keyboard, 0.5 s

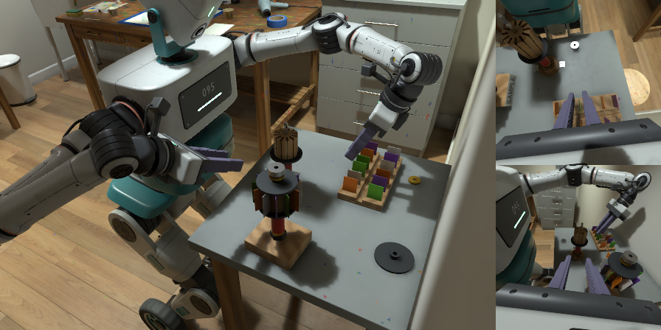R -71 468 620, 60 54 59, 70 0 -71, 36. L 221 565 760, -37 90 22, 50 0 86, 20. Base. Camera 652, -4 61 79, 100 7 0

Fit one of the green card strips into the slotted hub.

L> f23 s3 e1
